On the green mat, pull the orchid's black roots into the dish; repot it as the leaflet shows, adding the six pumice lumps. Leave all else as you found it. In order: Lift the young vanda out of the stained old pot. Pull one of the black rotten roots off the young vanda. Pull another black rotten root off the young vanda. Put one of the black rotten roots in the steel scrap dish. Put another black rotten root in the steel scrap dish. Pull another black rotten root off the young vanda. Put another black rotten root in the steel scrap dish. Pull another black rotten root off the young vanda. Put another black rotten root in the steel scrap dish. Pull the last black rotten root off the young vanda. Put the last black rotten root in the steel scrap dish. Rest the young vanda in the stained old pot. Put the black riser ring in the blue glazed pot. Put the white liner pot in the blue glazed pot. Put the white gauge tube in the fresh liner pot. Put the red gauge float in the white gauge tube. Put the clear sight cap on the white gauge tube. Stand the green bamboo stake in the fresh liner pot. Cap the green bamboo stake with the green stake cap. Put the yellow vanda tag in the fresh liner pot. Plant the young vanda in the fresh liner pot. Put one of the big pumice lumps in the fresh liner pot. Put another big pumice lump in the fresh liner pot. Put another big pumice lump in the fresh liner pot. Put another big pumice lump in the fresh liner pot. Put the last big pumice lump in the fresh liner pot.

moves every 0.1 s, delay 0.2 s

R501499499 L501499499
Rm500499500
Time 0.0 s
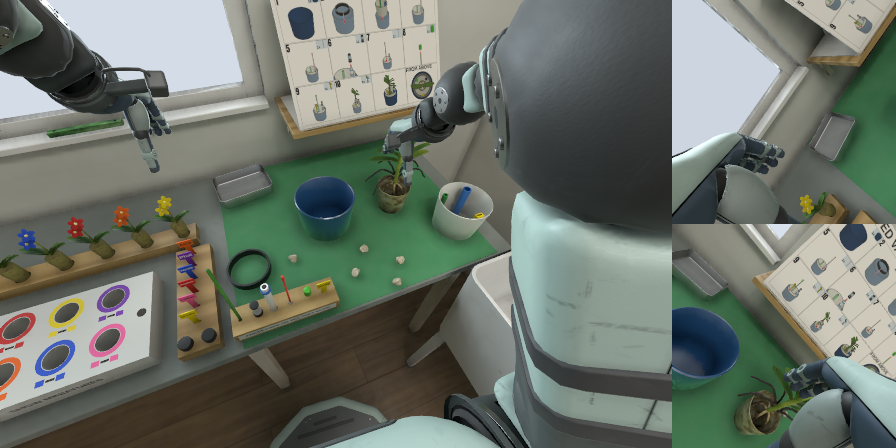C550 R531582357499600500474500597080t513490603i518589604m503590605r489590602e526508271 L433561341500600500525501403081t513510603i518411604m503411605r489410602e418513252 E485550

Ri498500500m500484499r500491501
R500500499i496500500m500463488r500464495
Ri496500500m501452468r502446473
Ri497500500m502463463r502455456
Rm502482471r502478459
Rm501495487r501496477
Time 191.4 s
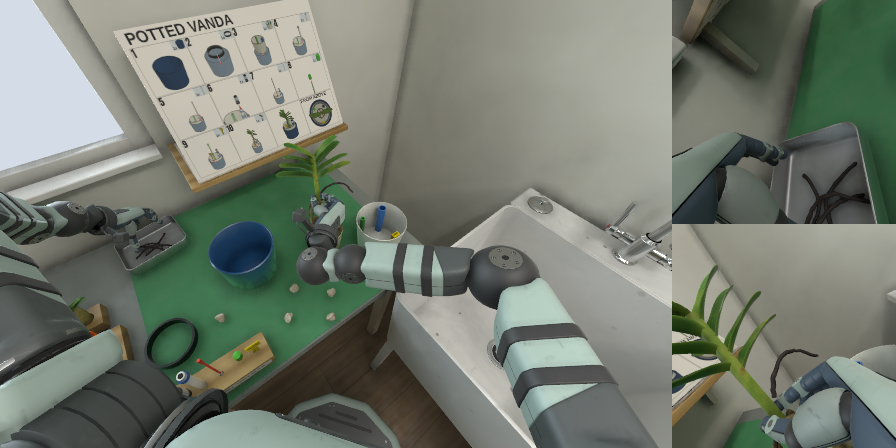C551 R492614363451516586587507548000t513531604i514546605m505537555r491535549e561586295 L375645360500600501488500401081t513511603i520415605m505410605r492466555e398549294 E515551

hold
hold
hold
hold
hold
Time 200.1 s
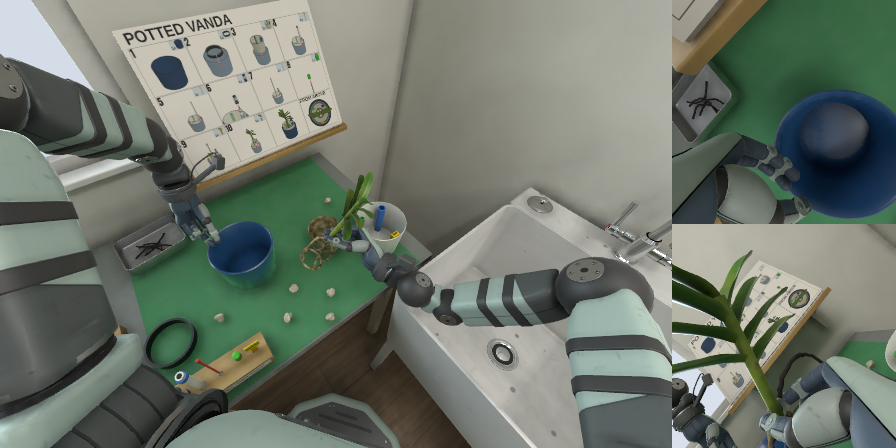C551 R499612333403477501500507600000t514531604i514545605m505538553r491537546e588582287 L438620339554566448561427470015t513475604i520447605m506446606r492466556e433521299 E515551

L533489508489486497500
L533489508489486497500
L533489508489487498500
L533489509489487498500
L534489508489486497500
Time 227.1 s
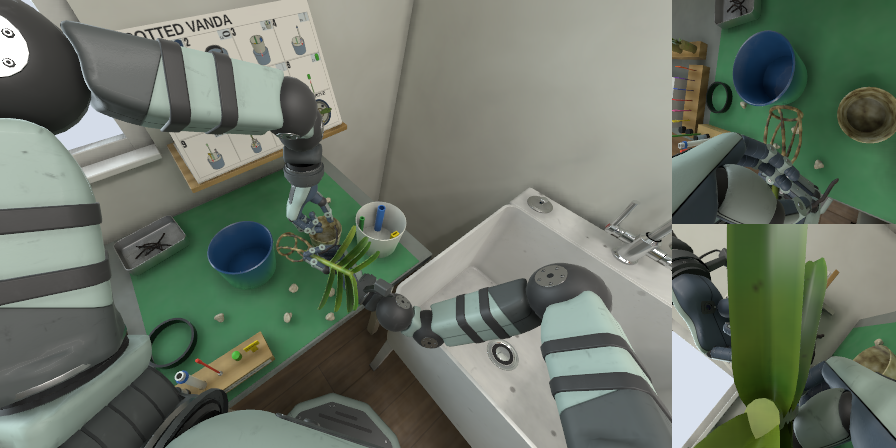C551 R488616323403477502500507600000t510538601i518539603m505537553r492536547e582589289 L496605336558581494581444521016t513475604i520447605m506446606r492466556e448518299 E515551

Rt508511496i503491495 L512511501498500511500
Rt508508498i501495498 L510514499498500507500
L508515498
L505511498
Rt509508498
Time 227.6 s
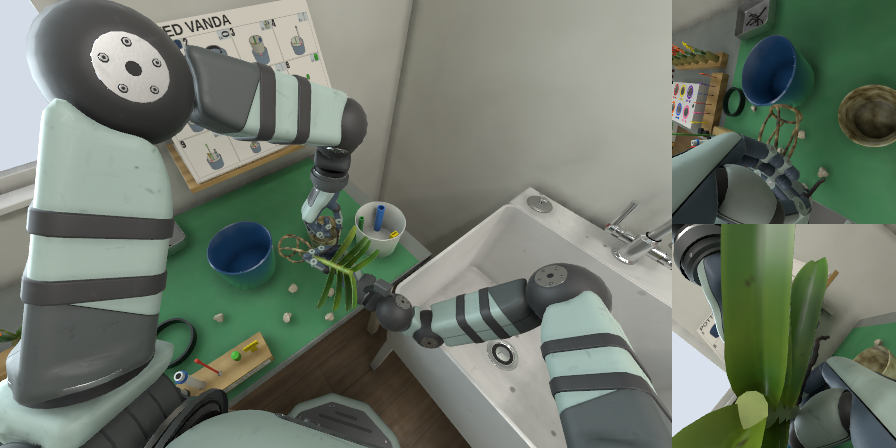C551 R487616323403477502500507600000t507538601i515538603m505538552r492537547e582589289 L501612337544589491588458522016t513475604i520447605m506446606r492466556e463522301 E515551

hold
hold
L502498497t500497500i500501500m500504499
L503498495t500495500i500504500m500506499
Lt500495500
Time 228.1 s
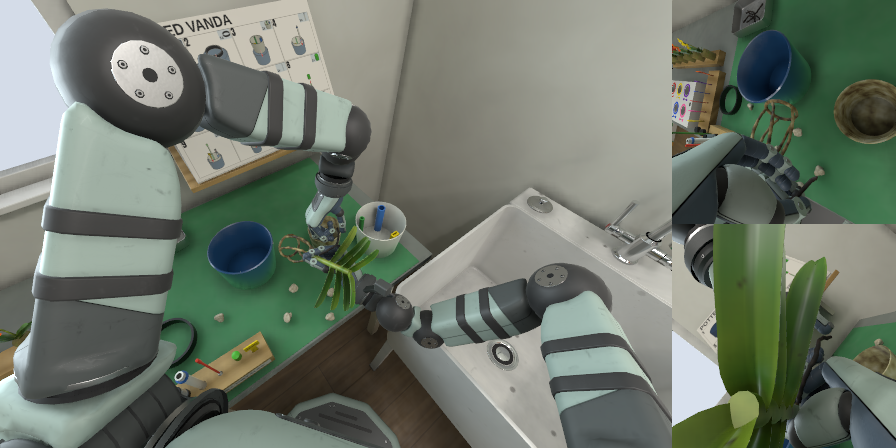C551 R487616323403477502500507600000t508538602i515538603m505538552r492537547e582589289 L503613336545589491588458522015t513474605i520447605m506447606r492466556e464523302 E515551

Lt500495500i500504500m500505500
L500499499t500495500i500504500m500504500
Lt500495500i500504500m500505500
Lt499500500i500504500m499500500
Rt510509497 Li500504500
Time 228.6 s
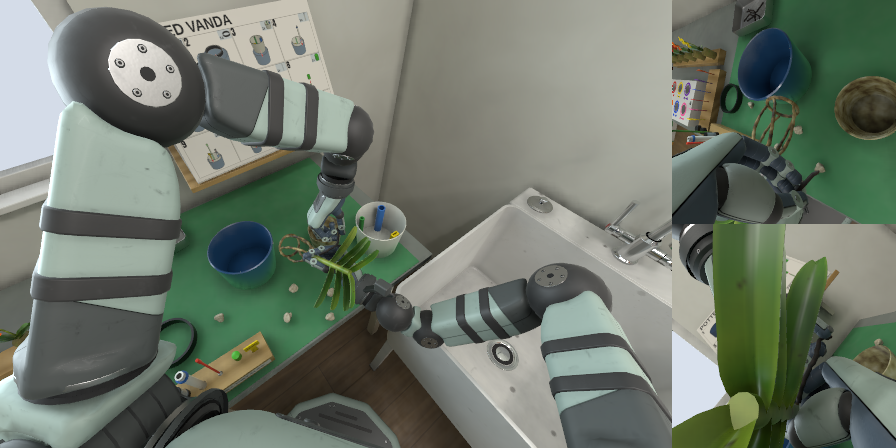C551 R487616323403477502500507600000t508538602i515538603m505538552r492537547e582589289 L503613335545589491588458522003t513468605i520453605m506453606r492466556e464522301 E515551

L500499499t500501499i500504500
L504497502t503476490i498508496m499512494r500500499
L508495505t507458474i496517490m498522487r500500497
Rt510510496 L510494507t510452458i493525482m498528479
Rt510512495i501491496 L511494507t510461463i494523484m498525481
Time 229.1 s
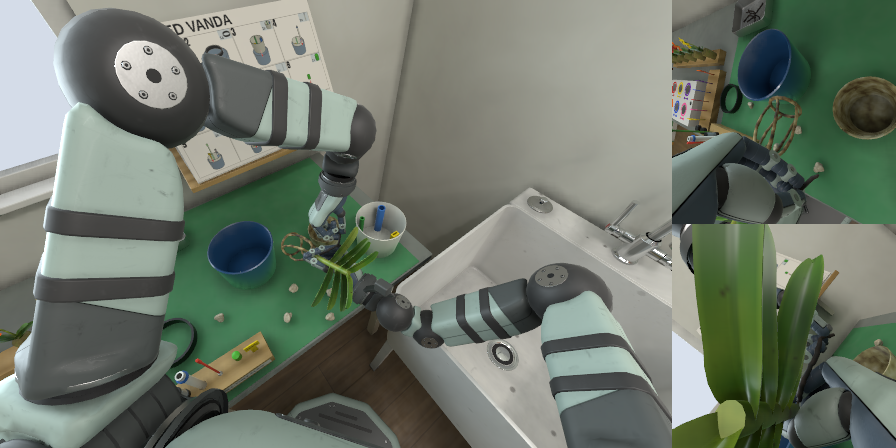C551 R488615323403477502500507600000t508539602i515538603m505538552r492537547e582589289 L505612337545589491588458523000t512458601i519457604m505455605r492466555e466523301 E515551

Rt511513494i502489494m500499501 L512493508t509464465i495522486r500500498
Rt510514494i501488494 L512493508t508472472i495518488r500500498
Rt505511495i501487493 L510494506t506481480i496514490r500500498
L507495503t506482482i496515491m498528479r500500498
Rt506511495 Li496514491m498529478r500500498
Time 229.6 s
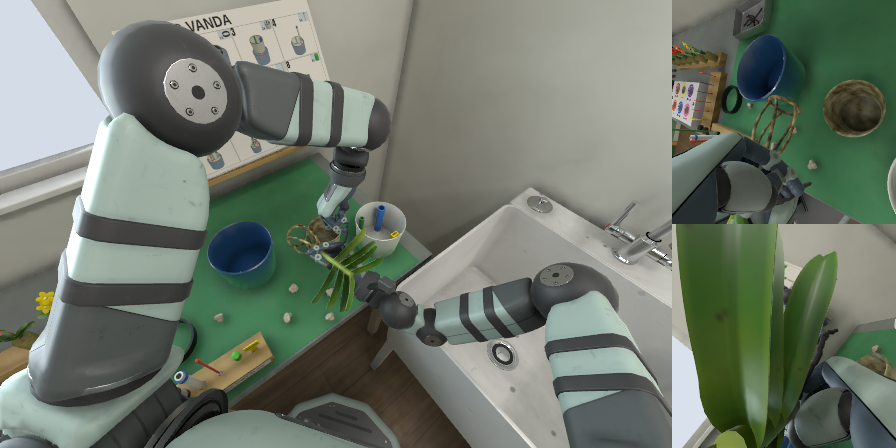C551 R490615325403477503502506600000t508541601i516538603m505539552r492537547e583588288 L508611340543590490589460523000t514441592i518464600m504452606r492466551e472524301 E515551

Lt504486487i498511493m499526481r500500498
L505497502t502490493i499509494m499523485r500499498
L500499498t501496498i500506496m499520488r500499498
L495502494t500501502i502503498m500517490r500499498
L491501492t500508507i504499500m500513494r500499498
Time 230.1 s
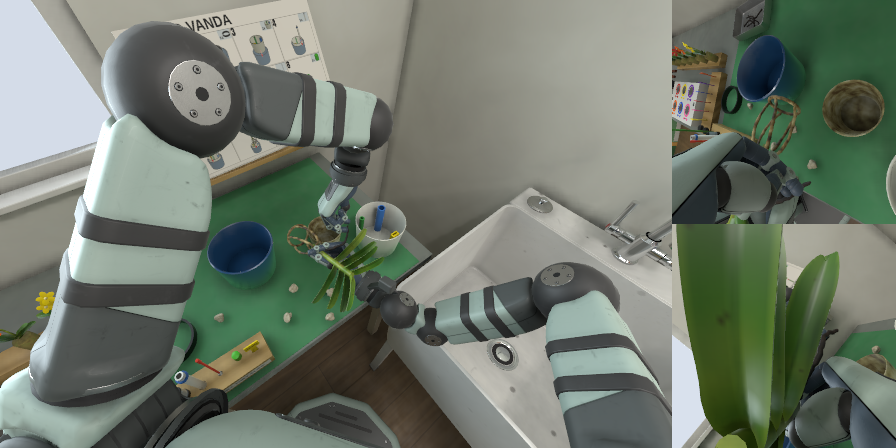C551 R489615324403477502501506600000t507541601i515538603m505538552r492537547e583588288 L508611339544589490589459522000t512442593i516463600m504452607r492465548e471524301 E515551

L488498491t499514510i506495501m501508496r500499498
Ri502489494 L488492493t496520511i504491503m501502499r500499498
L489489495m502499500r500499500
L493492497t496512504i501496502m501499501r500500502
Rt507509496i501493496 L497497498t496508502i500501501m500500501r500501504
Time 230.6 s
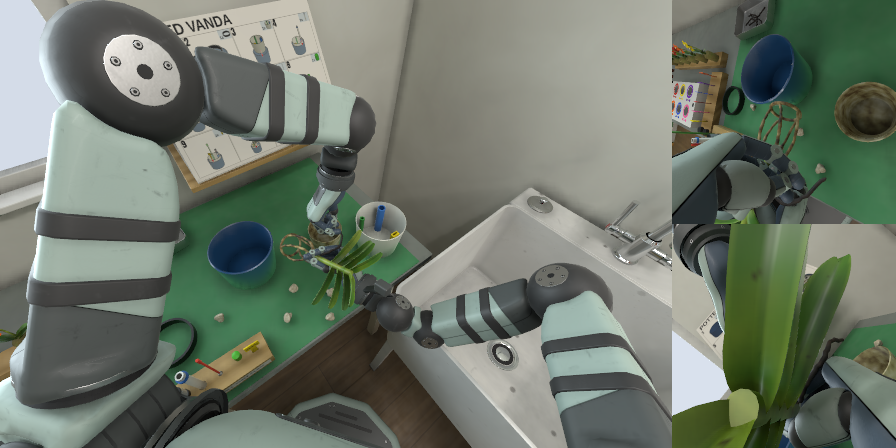C551 R487616323403477502500507600000t507540601i515536602m505538552r492537547e582589289 L502609337545589491588458522000t514452602i523457602m504459603r492464546e464520300 E515551

Li500501500
Lt496507503r500501503
Rt506506498i500496498 Li501500500
Lt496510503i501498501m500496501r500501502
Lt496517504i502492501m500489501r500501504
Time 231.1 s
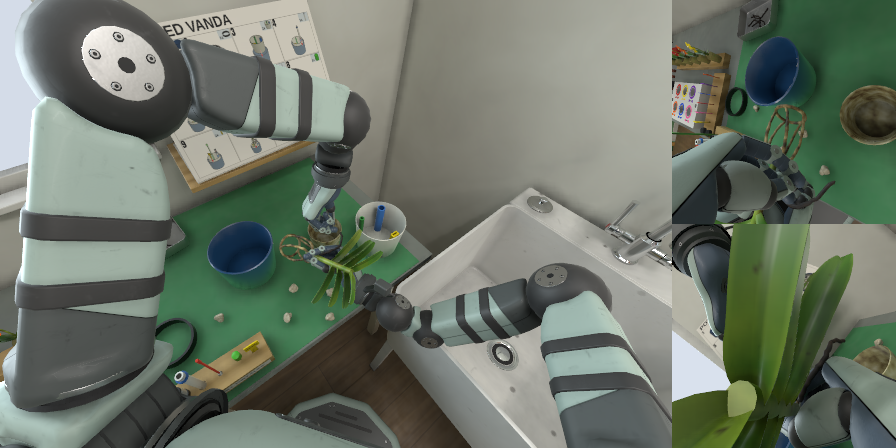C551 R487616323403477502500507600000t508541600i517536602m505538552r492537547e582589289 L501608336545589491588458522000t513454602i523458602m504460604r492465550e463520299 E515551

Lt496522504i501488500m500485501r500501505
Lt496521504m500486502
Lt498513501i499493501m501492501
hold
Lt501502499i498499501m501500500
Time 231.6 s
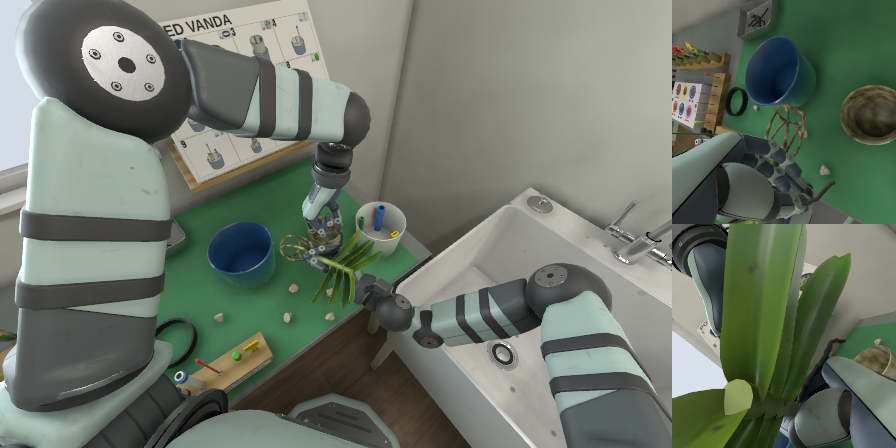C551 R487616323403477502500507600000t508541601i516536602m505538552r492537547e582589289 L501608336545589491588458522016t510474606i524446603m504445605r492466555e463520299 E515551

Li498500501
Lt502500499
Li499500501
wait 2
L501502499497503497500t501500500i499500501
L502504499494506494500
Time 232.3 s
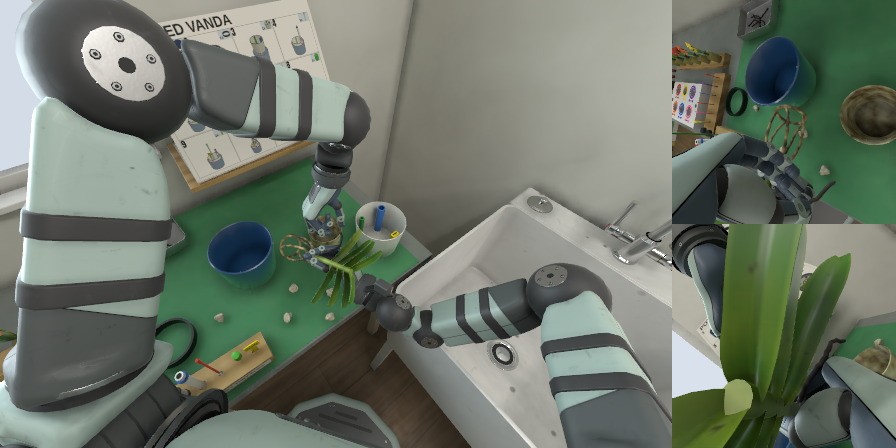C551 R487616323403477502500507600000t508541601i516536602m505538552r492537547e582589289 L501608336545589491588458522018t512476605i521445605m505445605r492466555e463520299 E515551

Ri500496498 L502506500492507492500
L502507500491507491500
L504508499493506493500
L505508497496504496500
L507510495498502498500
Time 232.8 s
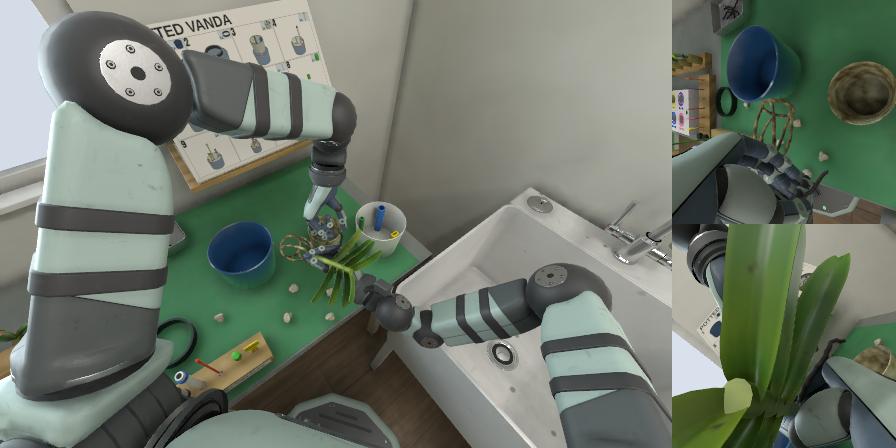C551 R488616323403477502500507600000t508541601i516536602m505538552r492537547e582589289 L503611336554580473584450519019t512476605i520445606m505445605r492466555e461524304 E515551

L508511494
L505507496
Rt506507498i500495498 Lt500500499
Rt506509496i500493496
Rt507511495i501491495
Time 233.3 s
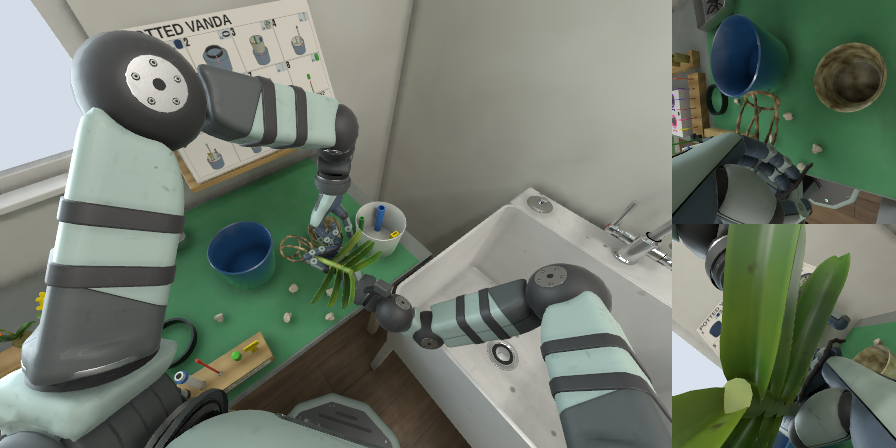C551 R487616323403477502500507600000t508541601i516537602m505538552r492537547e582589289 L506615335555579471584449518018t512476605i520445606m505446605r492466555e461527306 E515551

Rt507512494i501490494 Lt500498500i500503500m500500501
Rt506511495i500492495 Lt500496500i500507499m500504500
Ri501492496 Lm500504500
Lt500496500i500506500m500505500
Lt500496500i500505500m500504500
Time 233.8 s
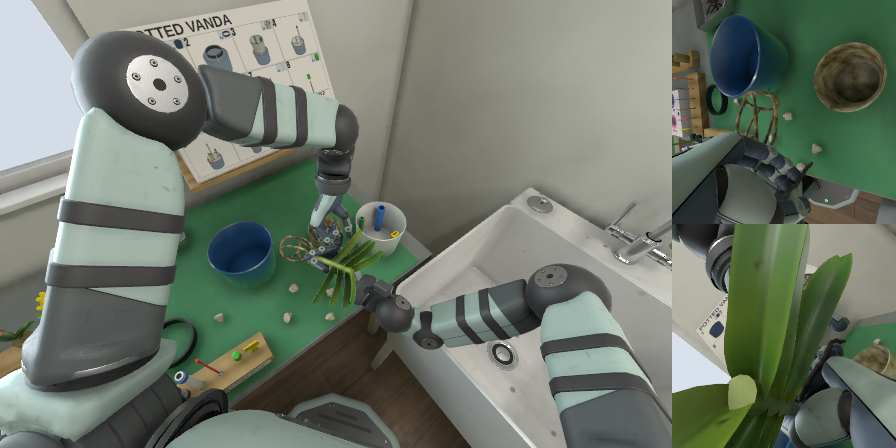C551 R487616323403477502500507600000t508542600i516535601m505538552r492537547e582589289 L506616335555579471584449518011t513473604i520450605m506449605r492466555e462527306 E515551

Lt500496500i499502500m500504500
Lt500496500i499499499m500505500
Lt500496500m499500500
Lt500496500i500498500
Lt500496500m500498500
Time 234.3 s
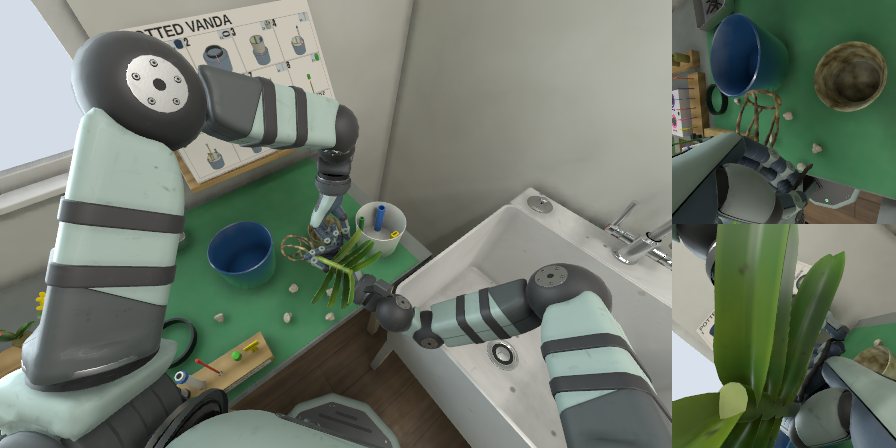C551 R488616323403477502500507600000t507542600i516535602m505538552r492537547e582589289 L506616334555579471584449518002t513468604i520452605m506454605r492466555e462527306 E515551

Lt500495498i500501500m500503499
Lt503479490i498510496m499512495r500500498
Lt505466477i497518491m498519489
Lt504474484i498513494m499514492r500500497
hold
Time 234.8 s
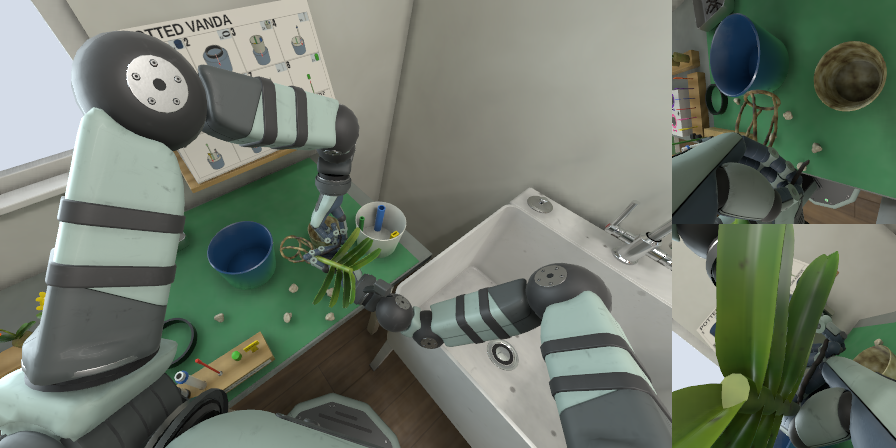C551 R487616323403477502500507600000t507542600i516535602m505538552r492537547e582589289 L506616334555578471584448518000t513459602i518454604m504458603r492466554e462527306 E515551

L500499499t499509503i503497501m501497502r500500502
L504497502i500500502m501499503
L508494504i499502501
Rt507505498i500498499 L510493506i499505500
Rt508507497i501496498 L511493507t500488495i498509496m499507496r500500499
